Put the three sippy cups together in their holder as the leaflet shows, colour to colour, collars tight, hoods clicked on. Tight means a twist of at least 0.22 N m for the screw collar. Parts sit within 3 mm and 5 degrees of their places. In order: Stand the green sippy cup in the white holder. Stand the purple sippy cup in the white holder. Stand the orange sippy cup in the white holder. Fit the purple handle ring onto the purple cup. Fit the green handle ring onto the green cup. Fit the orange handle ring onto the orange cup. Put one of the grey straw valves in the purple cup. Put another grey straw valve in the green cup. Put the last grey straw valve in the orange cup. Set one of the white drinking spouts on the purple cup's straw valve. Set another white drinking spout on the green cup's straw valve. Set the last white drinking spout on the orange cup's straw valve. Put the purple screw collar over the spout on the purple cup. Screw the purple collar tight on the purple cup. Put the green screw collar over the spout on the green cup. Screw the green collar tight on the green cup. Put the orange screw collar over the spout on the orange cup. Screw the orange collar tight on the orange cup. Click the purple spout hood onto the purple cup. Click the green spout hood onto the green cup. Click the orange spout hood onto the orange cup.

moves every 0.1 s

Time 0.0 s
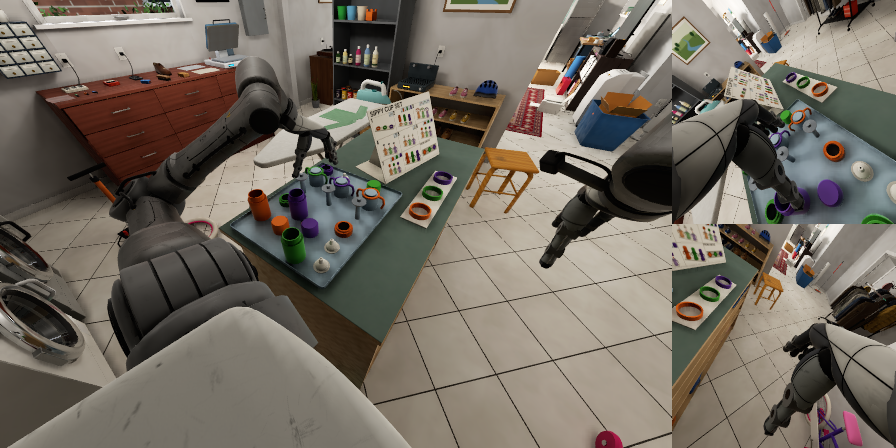C545 R597576316500600500576500565104t509490633i525612635m507613635r489613631e630526226 L486581386499600500424500435104t509510633i525388635m506387635r489387631e398578340 E550544

R500500498 L499500498
R500500498 E492500
E471498
E441497
E408495
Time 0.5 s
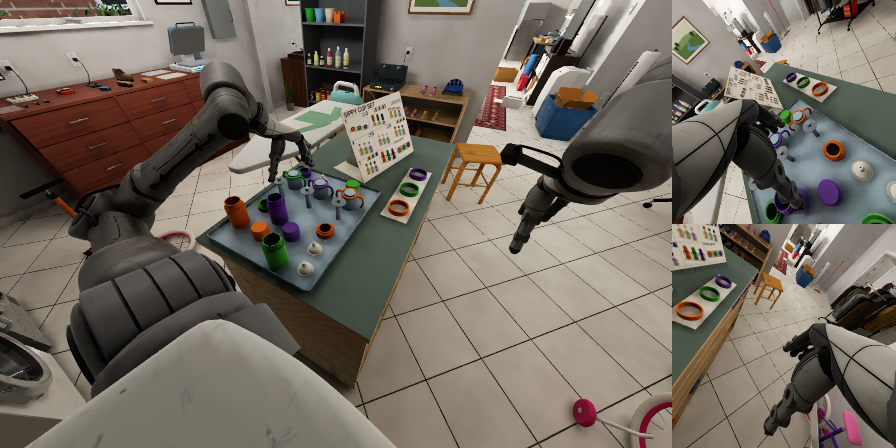C544 R583576329500600500566500575104t509490633i525612635m507613635r489613631e629526245 L463581382500600500434500425104t509510633i525388635m506387635r489387631e383579323 E541544

E380494
E359492
E348492
E347492
E357492
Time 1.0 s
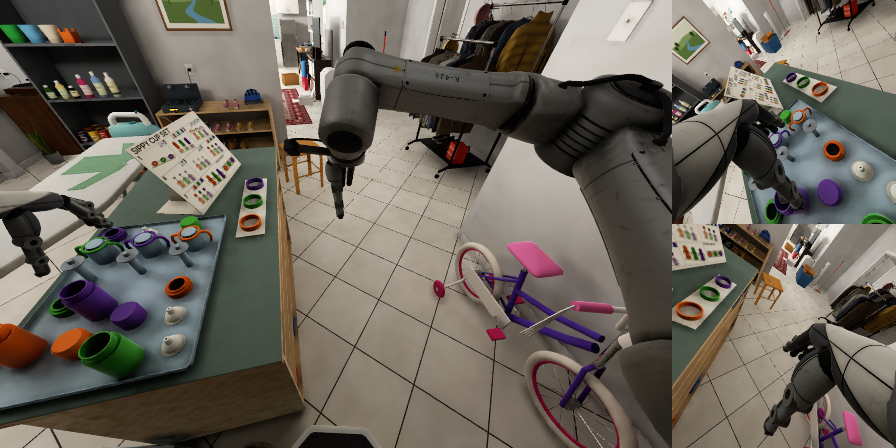C542 R491577359500600500495500600104t509490633i525612635m507613635r489613631e582527330 L368582314500600500505500400104t509510633i525388635m506387635r489387631e351579216 E497541

E376493
E405495
E439497
hold
hold
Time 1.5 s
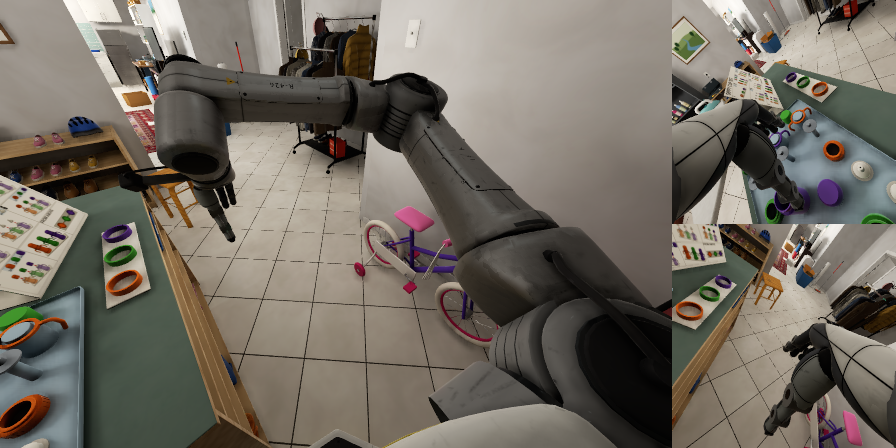C540 R439578344500600500455500589104t509490633i525612635m507613635r489613631e534527355 L345583253500600500545500411104t509510633i525388635m506387635r489387631e369580157 E473540

hold
hold
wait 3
B500499502
B501497506
B503493512
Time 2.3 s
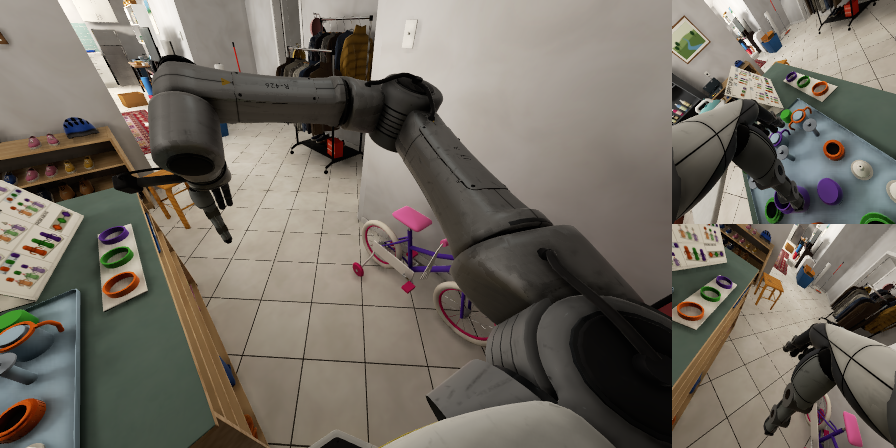C540 R438578343500600500454500589104t509490633i525612635m507613635r489613631e533527355 L345583252500600500546500411104t509510633i525388635m506387635r489387631e370580156 E473540

B504490519
B505487525
B507483530
B508480535
B509478541
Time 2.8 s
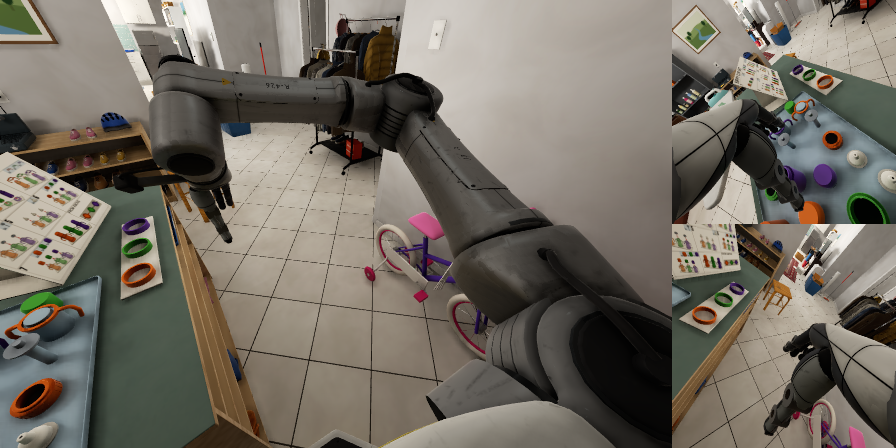C540 R438578343500600500454500589104t509490633i525612635m507613635r489613631e534527355 L345583252500600500545500411104t509510633i525388635m506387635r489387631e370580156 E473540

B511475547
B512472552
B512470556
B513468560
B515466565
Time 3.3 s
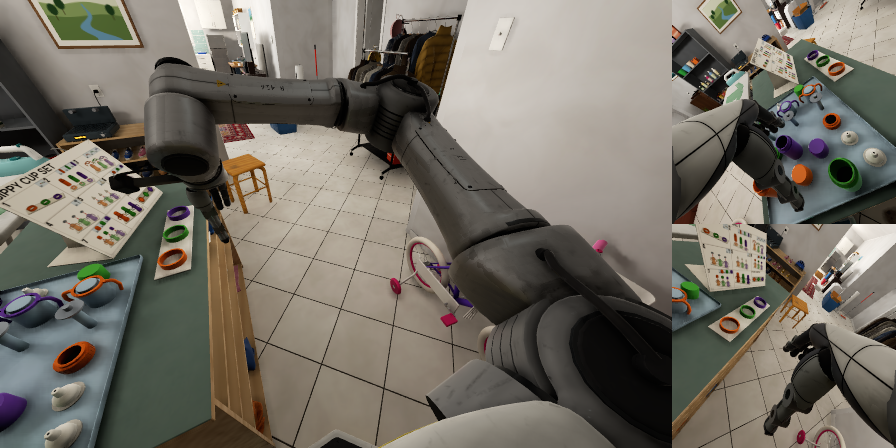C540 R435577344500600500455500589104t509490633i525612635m507613635r489613631e527528356 L342582253500600500545500411104t509510633i525388635m506387635r489387631e365580158 E473540

B517464569
B518462572
B518460575
B519458578
B520457580
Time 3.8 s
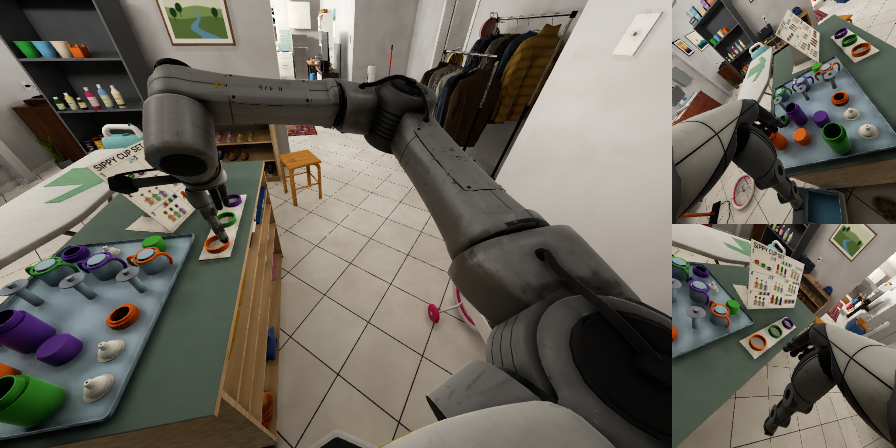C540 R435578344500600500455500589104t509490633i525612635m507613635r489613631e528528356 L342583253500600500545500411104t509510633i525388635m506387635r489387631e366580158 E473540

B520457582
B520456584
B521455586
B521455586
B521455585
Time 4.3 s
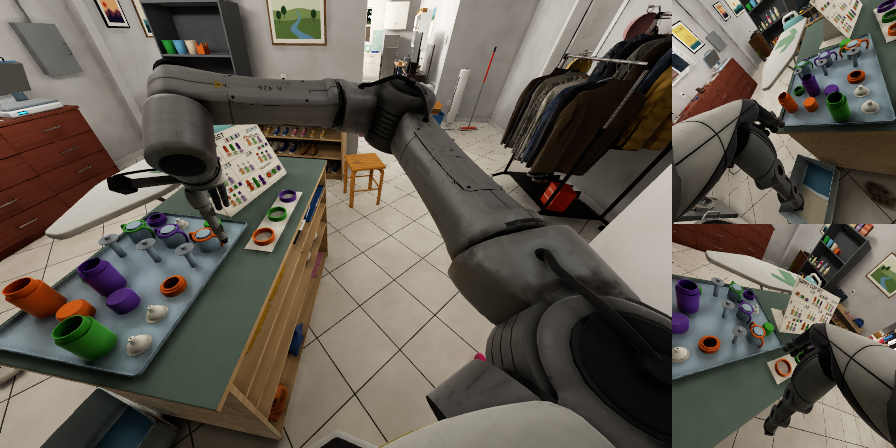C540 R435578344500600500454500589104t509490633i525612635m507613635r489613631e528528356 L341583253500600500545500411104t509510633i525388635m506387635r489387631e366580157 E473540

B521455585
B521455585
B521456584
B520457582
B520457581
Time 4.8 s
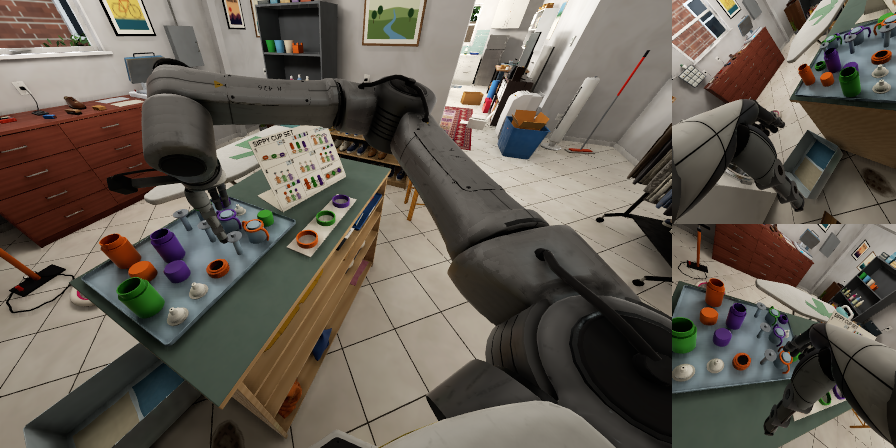C540 R435578344500600500454500589104t509490633i525612635m507613635r489613631e527528356 L341583253500600500545500411104t509510633i525388635m506387635r489387631e366580157 E473540

B519458579
B518460575
B517462572
B516464569
B516465566
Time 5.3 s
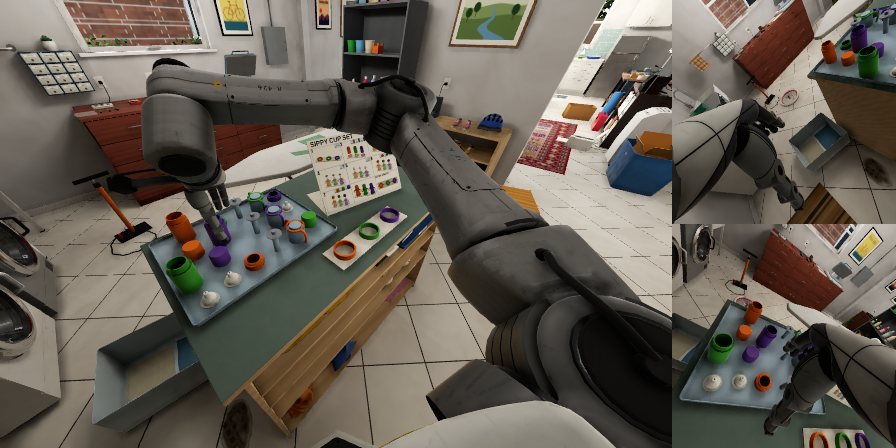C540 R435578344500600500454500589104t509490633i525612635m507613635r489613631e527528355 L341583252500600500545500411104t509510633i525388635m506387635r489387631e366580157 E473540

B515467562
B513470557
B512472552
B511475547
B509478542
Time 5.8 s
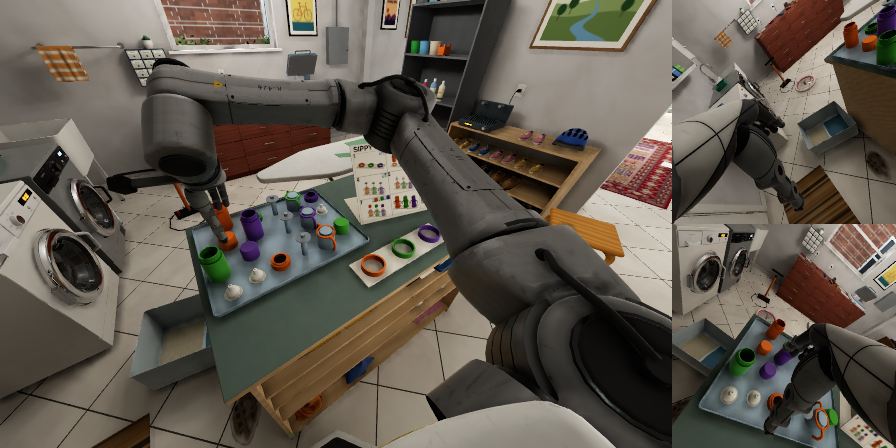C540 R435578344500600500454500589104t509490633i525612635m507613635r489613631e527528355 L341583252500600500545500411104t509510633i525388635m506387635r489387631e366580157 E473540

B508481536
B507483531
B506486526
B504489519
B503493513
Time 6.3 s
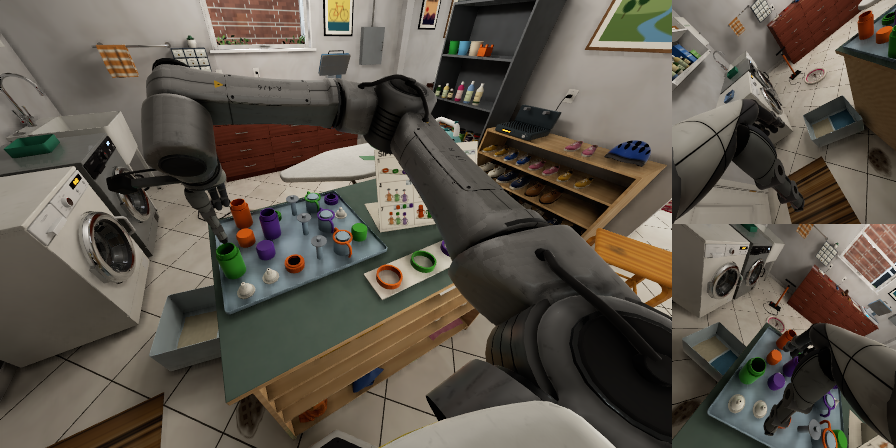C540 R435578344500600500454500589104t509490633i525612635m507613635r489613631e527528355 L341583252500600500545500411104t509510633i525388635m506387635r489387631e366580157 E473540

B501496508
hold
hold
hold
hold
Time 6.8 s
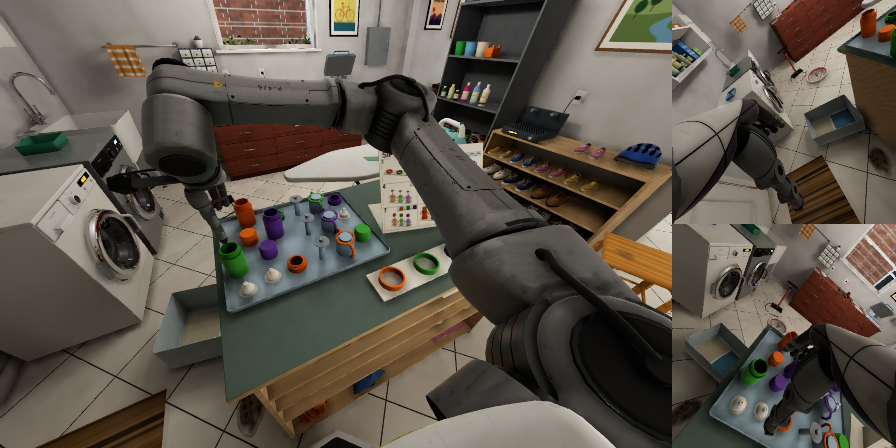C540 R435578344500600500454500589104t509490633i525612635m507613635r489613631e528528356 L341583252500600500545500411104t509510633i525388635m506387635r489387631e366580157 E473540

hold
Rr500499500
Rr499481501
Rr499449488
Ri501500500r500434456
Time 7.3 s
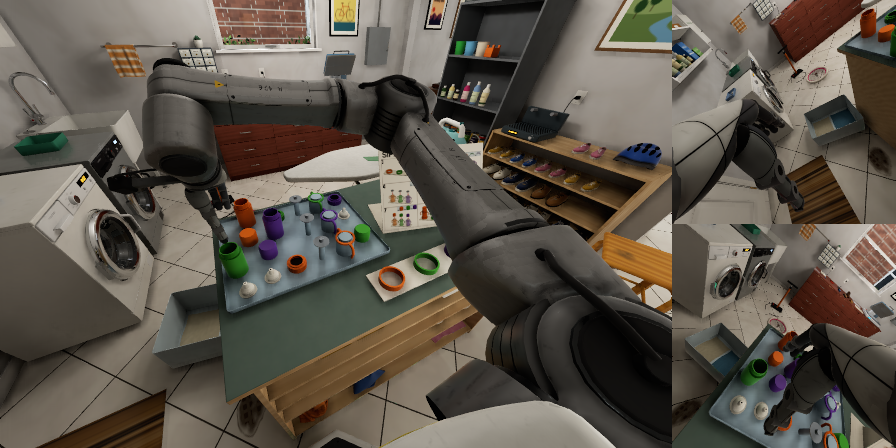C540 R435578344500600500455500589104t509490633i525612635m507613635r488590631e528528356 L341583252500600500545500411104t509510633i525388635m506387635r489387631e366580157 E473540

Rr501452446
Rr502481458
Rr501497482
Rr501499493
Rr500501495
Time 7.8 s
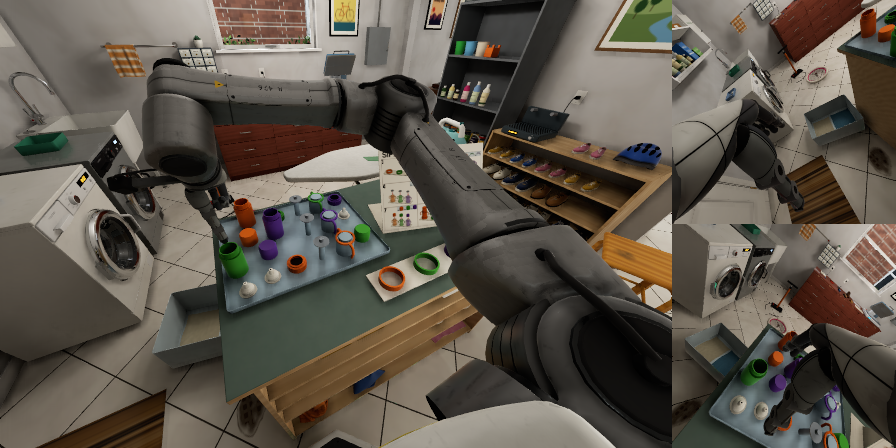C540 R435578344500600500454500589104t509490633i526612635m507613635r489542575e528528356 L341583252500600500545500411104t509510633i525388635m506387635r489387631e366580157 E473540

R501500498499500500500
R501502494496499501500
R500506487492499503500e503505502
R500509480488499504500e503506502
R499510473483498506500e505511503
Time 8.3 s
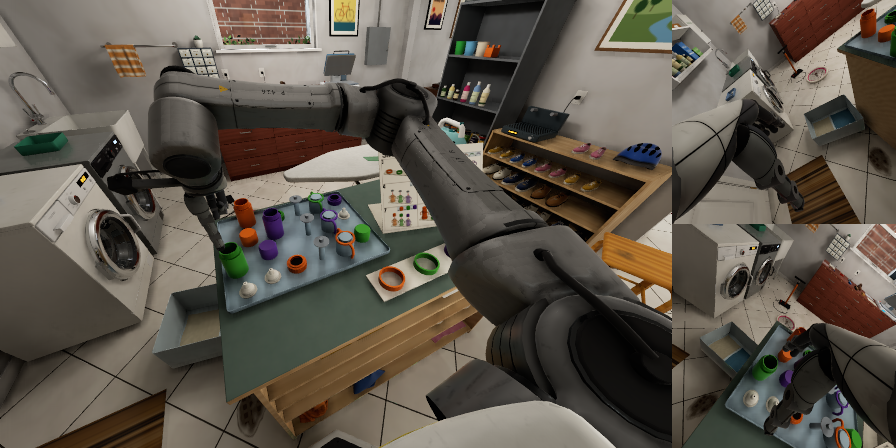C540 R434581339497599489453508588104t509490633i526612635m507613635r489543572e529530356 L341583252500600500545500411104t509510633i525388635m506387635r489387631e366580157 E473540

R498510467477499507500e509515505
R498508461472500509500e511517505
R498502455468501510500e514520506
R498494452463504511500e516523506
R497484453458507511500e516524505
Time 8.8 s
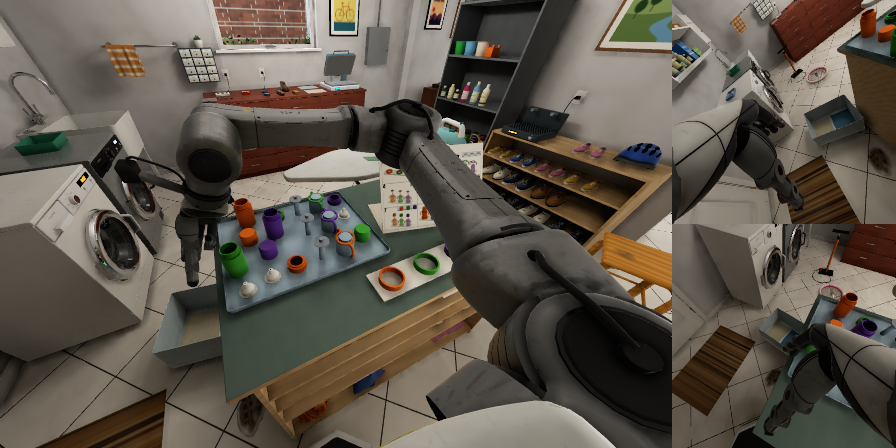C540 R432582315481579441450544575104t509490633i526612635m506613635r489543572e535538359 L341583252500600500545500411104t509510633i525388635m506387635r489387631e366580157 E473540

R495473458454510512500e519529505
R493462468450514512500e521531504
R491453483446519510500e523532503
R490448503443523508500e523531502
R488448525440526506500e524534500
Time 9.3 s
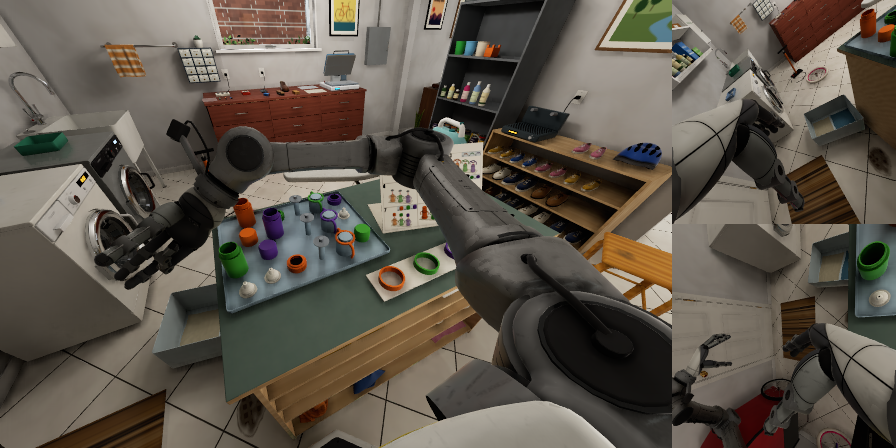C540 R425558300449499414454584526104t509490633i526612635m506613635r489543572e546551360 L341582252500600500545500411104t509510633i525388635m506387635r489387631e366580157 E473540

R487453548438530503500e524531499
R488464567436533499500e521527498
R488477580434534494500e516524497
R488489585431533490500e508515498
R489499581427530489500e501505500
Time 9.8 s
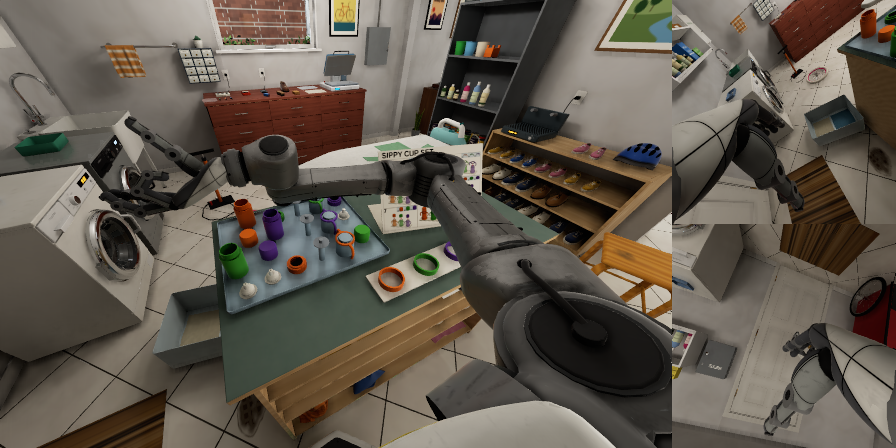C540 R417540334417445488454578459104t509490633i526612635m506613635r489543572e555562360 L341583252500600500545500411104t509510633i525388635m506387635r489387631e366581157 E473540

R489507568426527489500e492497501
R489509552429524490500e485487502
R490512536433522491500e481483502
R492513524437521492500e481482501
R494515515440521492500e479482501
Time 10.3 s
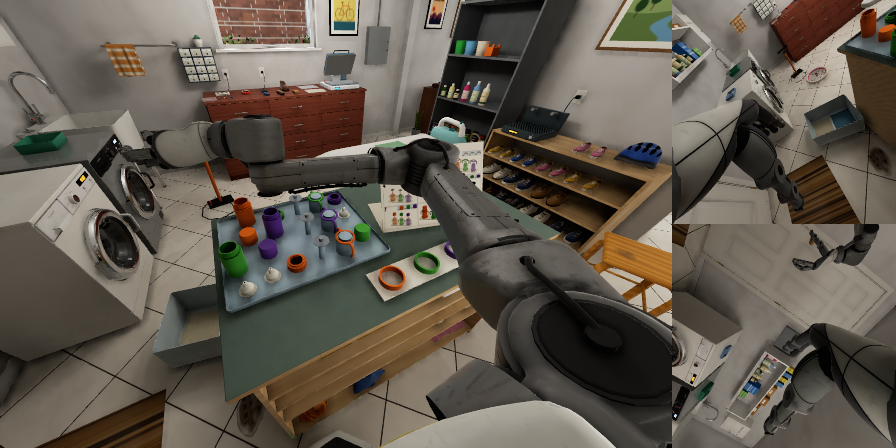C540 R410547369428516568431495428104t509490633i526612635m506613635r489543572e549554360 L341582252500600500545500411104t509510633i525388635m506387635r489387631e366580157 E473540

R497520509443523492500e480483500
R501525504446525491500e481483499
R505529501451526489500e483486499
R509531497456526488500e482488498
R513531494463524487500e484491498
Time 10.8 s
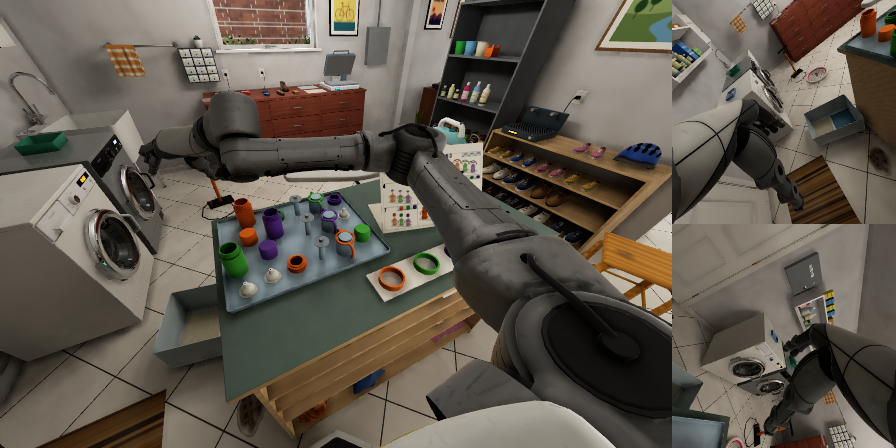C540 R412565370465584542406466490104t509490633i526612635m506613635r489543572e540547360 L341583252500600500545500411104t509510633i525388635m506387635r489387631e366580157 E473540

R515529491469521486500e486494498
R516526490475517486500e487496498
R515522490480514488500e491500499
R513515490485512490500
R511511491489509492500
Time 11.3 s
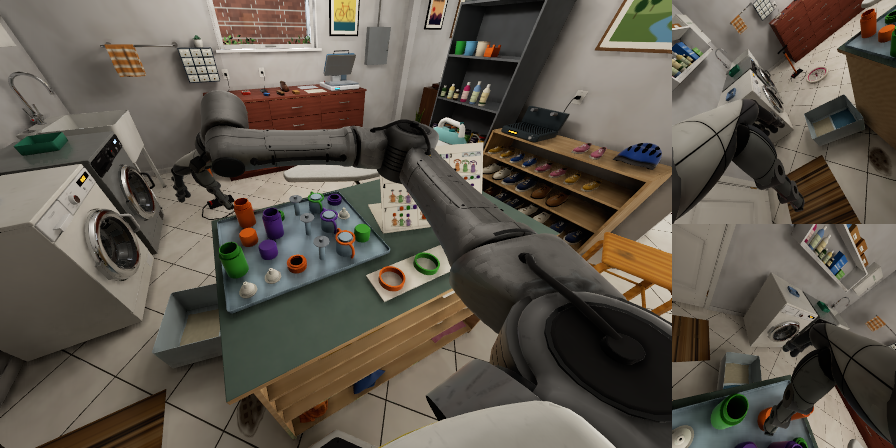C540 R420580364494600506405493530104t509490633i526612635m506613635r489543572e536546359 L341583252500600500545500411104t509510633i525388635m506387635r489387631e366580157 E473540

R508507494493505494500
R504502497
R502500499
hold
R502499500500500500500
hold
R501502500
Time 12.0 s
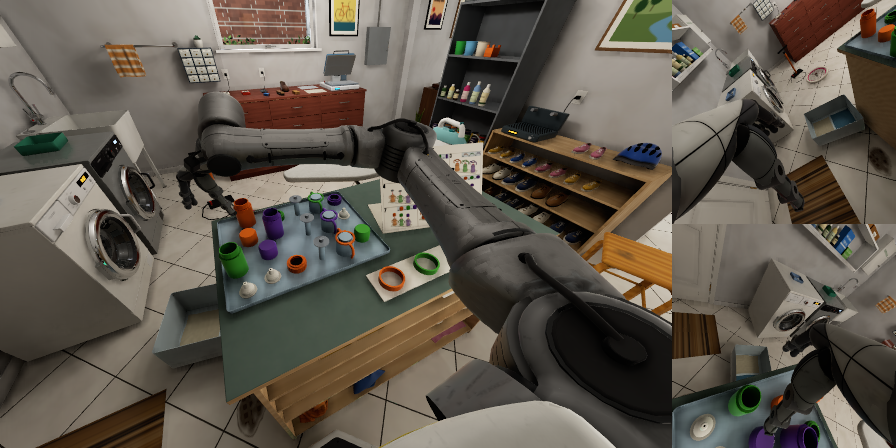C540 R422582362500600500406500535104t509490633i526612635m506613635r489543572e535545359 L341583252500600500545500411104t509510633i525388635m506387635r489387631e366580157 E473540

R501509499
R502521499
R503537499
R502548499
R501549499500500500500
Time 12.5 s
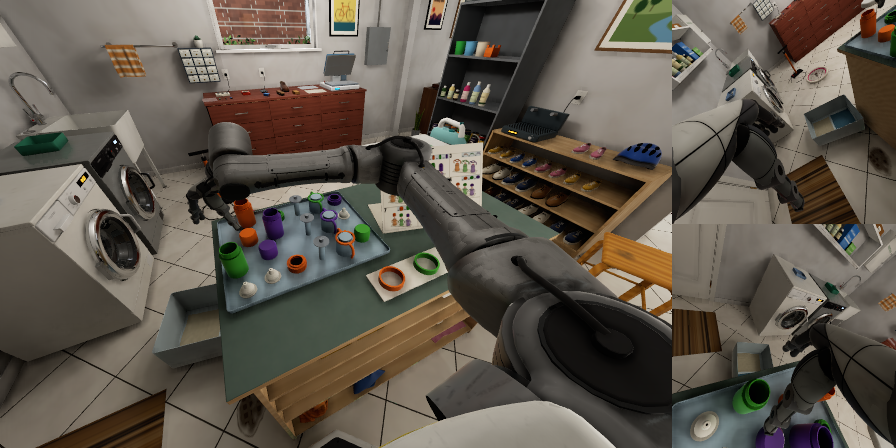C540 R422597362500600500406500535104t509490633i526612635m506613635r489543572e535555360 L341583252500600500545500411104t509510633i525388635m506387635r489387631e366580157 E473540

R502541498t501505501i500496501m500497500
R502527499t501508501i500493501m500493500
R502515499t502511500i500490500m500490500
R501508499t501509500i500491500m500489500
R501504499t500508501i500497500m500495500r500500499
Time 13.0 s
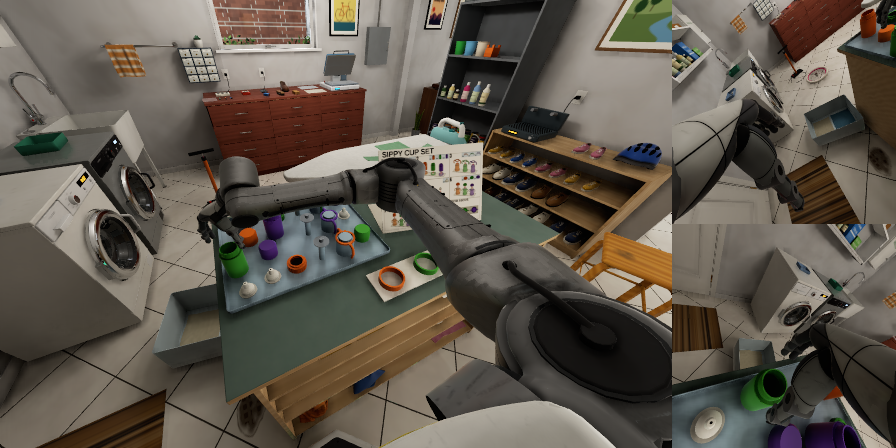C540 R422611362500600500406500535085t511501634i526601636m506603635r489543572e535564359 L341583252500600500545500411104t509510633i525388635m506387635r489387631e366580157 E473540

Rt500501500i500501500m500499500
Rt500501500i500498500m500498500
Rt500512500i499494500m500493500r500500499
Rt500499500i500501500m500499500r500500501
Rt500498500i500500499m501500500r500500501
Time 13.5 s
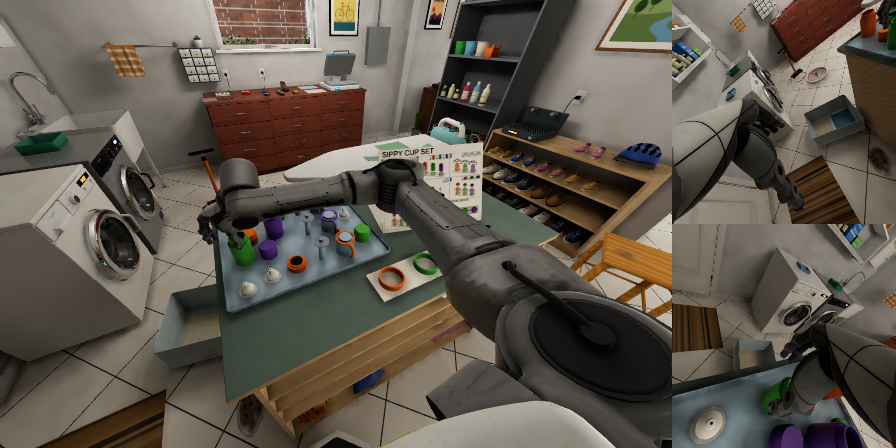C540 R422612362500600500406500535071t512510635i525598636m506596635r489543571e535564359 L341583252500600500545500411104t509510633i525388635m506387635r489387631e366580157 E473540

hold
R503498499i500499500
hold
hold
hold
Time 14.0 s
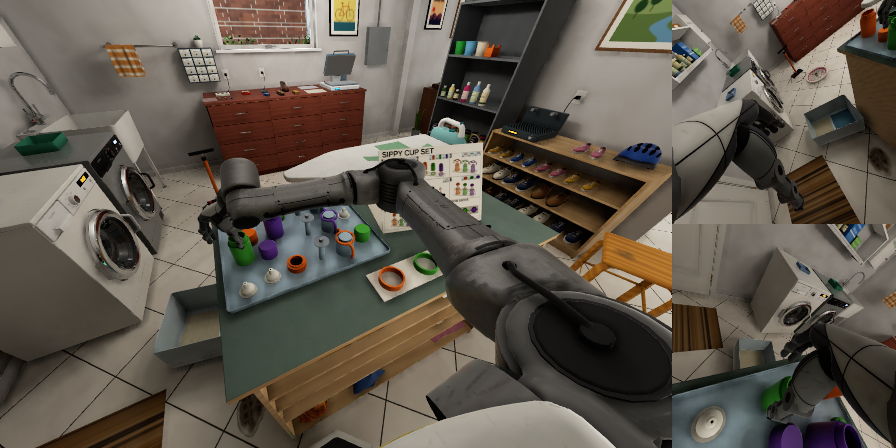C540 R423611362500600500406500535079t511504634i525599636m507598635r489543572e536564359 L341583252500600500545500411104t509510633i525388635m506387635r489387631e366580157 E473540

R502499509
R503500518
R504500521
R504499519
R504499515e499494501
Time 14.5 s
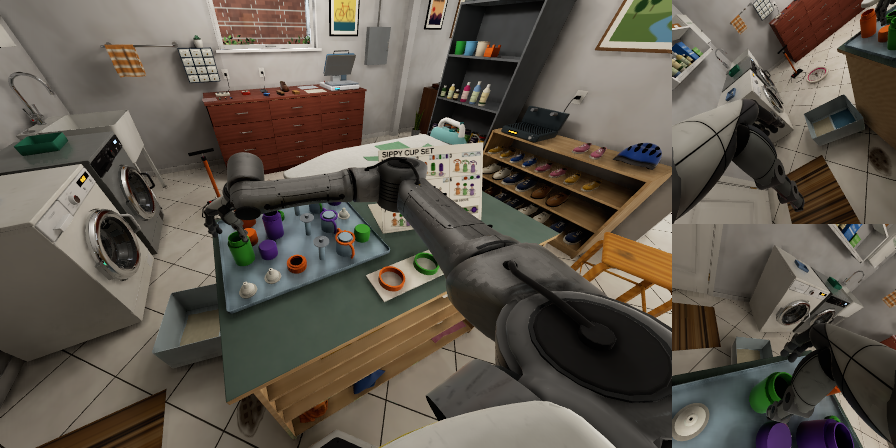C540 R423612369500600500406500535079t511504634i525599636m507598635r489543572e537564359 L341583252500600500545500411104t509510633i525388635m506387635r489387631e366580157 E473540

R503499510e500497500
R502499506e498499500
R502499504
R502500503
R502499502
